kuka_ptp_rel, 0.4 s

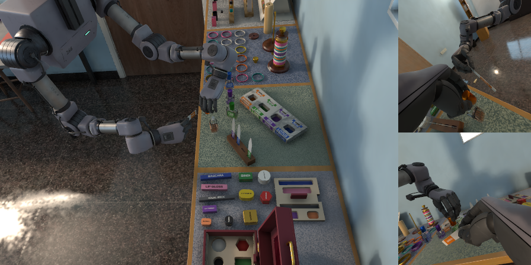R joints 6 -1 104 63 -56 2, 539 -60 127, 10 91 -41, 96 3 29, 0, tips 15 40 124, 21 52 125, 5 50 125, -12 43 56, -28 40 51. L joints 52 -12 54 40 -105 -82, 601 29 133, -3 -14 -99, 21 97 -14, 11, tips 15 -32 124, 22 -62 125, 5 -55 125, -11 -53 122, -30 -54 110. Torso joints 461. Base. Camera 1016 -796 1083, -32 56 -77, 92 38 -11

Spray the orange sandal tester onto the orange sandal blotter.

R: PTP_REL {A1 1.20, A2 -0.21, A3 -5.15, A4 2.34, A5 1.67, A6 -4.40}
L: PTP_REL {A1 -0.08, A2 0.17, A3 -4.58, A4 -0.54, A5 3.53, A6 -3.10}
L: GRIP(0.0)
SET_base({forward -0.2, left 0.3, turn_left -0.01})
